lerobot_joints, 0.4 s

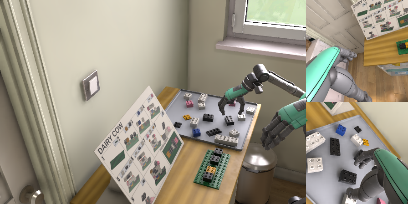R joints -29 48 70 139 71 -88 16, 350 -440 64, 0 0 -100, 99 -16 0, 56, tips 15 11 124, 23 83 125, 6 82 125, -10 41 65, -22 40 59. L joints 148 43 -70 116 107 -110 76, 349 95 347, 0 0 -100, -100 0 0, 96, tips 15 12 123, 21 -106 124, 4 -106 125, -13 -107 122, -28 -104 102. Torso joints 159. Base. Camera 691 751 909, 1 -84 -54, -100 2 -5
{"right_j1.pos": -29.3, "right_j2.pos": 48.0, "right_j3.pos": 69.6, "right_j4.pos": 138.6, "right_j5.pos": 70.5, "right_j6.pos": -87.7, "right_j7.pos": 16.0, "right_grip.pos": 59, "right_thumb_x.pos": 14.5, "right_thumb_y.pos": 10.7, "right_thumb_z.pos": 124.1, "right_index_x.pos": 23.3, "right_index_y.pos": 82.5, "right_index_z.pos": 125.4, "right_middle_x.pos": 5.8, "right_middle_y.pos": 81.9, "right_middle_z.pos": 124.7, "right_ring_x.pos": -9.6, "right_ring_y.pos": 40.9, "right_ring_z.pos": 65.5, "right_little_x.pos": -21.5, "right_little_y.pos": 39.5, "right_little_z.pos": 58.8, "left_j1.pos": 148.1, "left_j2.pos": 43.2, "left_j3.pos": -70.1, "left_j4.pos": 115.6, "left_j5.pos": 106.6, "left_j6.pos": -109.8, "left_j7.pos": 76.4, "left_grip.pos": 100, "left_thumb_x.pos": 15.1, "left_thumb_y.pos": 12.0, "left_thumb_z.pos": 123.1, "left_index_x.pos": 21.1, "left_index_y.pos": -105.7, "left_index_z.pos": 124.2, "left_middle_x.pos": 4.0, "left_middle_y.pos": -106.3, "left_middle_z.pos": 125.3, "left_ring_x.pos": -12.5, "left_ring_y.pos": -106.9, "left_ring_z.pos": 121.6, "left_little_x.pos": -28.1, "left_little_y.pos": -104.4, "left_little_z.pos": 102.2, "t1.pos": 159.2, "forward.pos": 0.0, "left.pos": 0.0, "turn_left.pos": 0.0}

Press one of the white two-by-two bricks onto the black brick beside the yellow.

{"right_j1.pos": -30.5, "right_j2.pos": 36.3, "right_j3.pos": 76.2, "right_j4.pos": 138.8, "right_j5.pos": 74.8, "right_j6.pos": -90.1, "right_j7.pos": 1.5, "right_grip.pos": 59, "right_thumb_x.pos": 14.6, "right_thumb_y.pos": 10.8, "right_thumb_z.pos": 124.1, "right_index_x.pos": 23.3, "right_index_y.pos": 82.0, "right_index_z.pos": 125.4, "right_middle_x.pos": 5.8, "right_middle_y.pos": 81.9, "right_middle_z.pos": 124.7, "right_ring_x.pos": -9.6, "right_ring_y.pos": 39.9, "right_ring_z.pos": 65.9, "right_little_x.pos": -21.6, "right_little_y.pos": 39.6, "right_little_z.pos": 58.6, "left_j1.pos": 148.1, "left_j2.pos": 43.2, "left_j3.pos": -70.2, "left_j4.pos": 115.7, "left_j5.pos": 106.5, "left_j6.pos": -109.7, "left_j7.pos": 76.4, "left_grip.pos": 100, "left_thumb_x.pos": 15.1, "left_thumb_y.pos": 12.0, "left_thumb_z.pos": 123.1, "left_index_x.pos": 21.1, "left_index_y.pos": -105.7, "left_index_z.pos": 124.2, "left_middle_x.pos": 4.0, "left_middle_y.pos": -106.3, "left_middle_z.pos": 125.3, "left_ring_x.pos": -12.5, "left_ring_y.pos": -106.9, "left_ring_z.pos": 121.6, "left_little_x.pos": -28.1, "left_little_y.pos": -104.4, "left_little_z.pos": 102.2, "t1.pos": 159.2, "forward.pos": 0.0, "left.pos": 0.0, "turn_left.pos": 0.0}
